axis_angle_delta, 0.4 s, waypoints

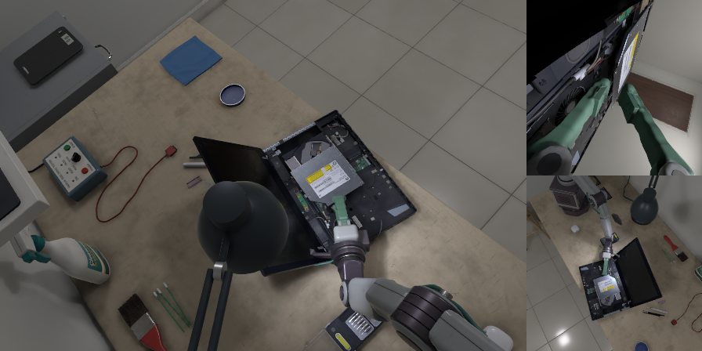R 346 -495 783, 8 -94 -34, 3 -34 94, 14. Camera 372 -196 1590, 17 -42 -89, -98 -3 -17

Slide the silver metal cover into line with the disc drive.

position: 0.1 0.2 0.0; rotation: 0.14 0.06 0.99 3.0; gripper: 0.0
